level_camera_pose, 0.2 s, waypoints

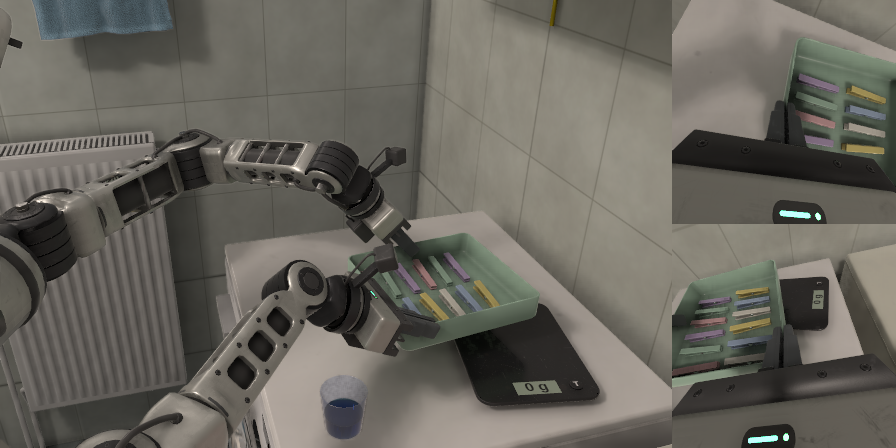R 122 524 689, 81 49 34, 38 1 -92, 2. L 119 524 901, 59 77 25, 38 1 -92, 2. Camera 625, 0 47 88, 100 0 0
R530631422581549534538501408002 L530631475559577525538501408002

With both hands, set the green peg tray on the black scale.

R545634415584549524528500404000 L551634467562576518528500404000
